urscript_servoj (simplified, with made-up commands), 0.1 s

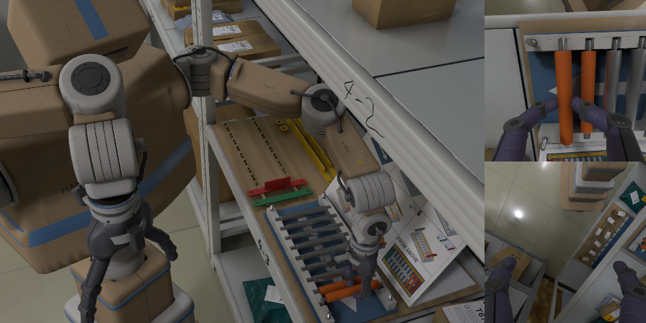R joints 151 9 -122 83 -85 60 59, 368 -180 453, 0 0 -100, 0 100 0, 126, tips 0 -74 146, 0 74 147. L joints 88 23 -113 57 -68 11 98, 483 303 65, -1 0 -100, -87 49 1, 13, tips 0 15 145, 0 -15 146. Torso joints 546. Base. Camera 783 -410 1046, -52 57 -64, 74 67 0
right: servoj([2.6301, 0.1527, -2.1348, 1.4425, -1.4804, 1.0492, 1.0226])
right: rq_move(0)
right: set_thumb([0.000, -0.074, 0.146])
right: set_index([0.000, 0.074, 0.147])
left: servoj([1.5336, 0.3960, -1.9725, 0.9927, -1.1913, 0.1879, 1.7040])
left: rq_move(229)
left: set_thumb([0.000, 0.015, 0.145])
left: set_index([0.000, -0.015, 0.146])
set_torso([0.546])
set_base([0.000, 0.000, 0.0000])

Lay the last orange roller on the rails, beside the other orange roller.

left: servoj([1.5204, 0.3961, -1.9724, 0.9881, -1.1764, 0.1774, 1.7016])
left: rq_move(255)
left: set_thumb([0.000, -0.010, 0.132])
left: set_index([0.000, 0.021, 0.124])
set_base([0.000, 0.000, -0.0001])
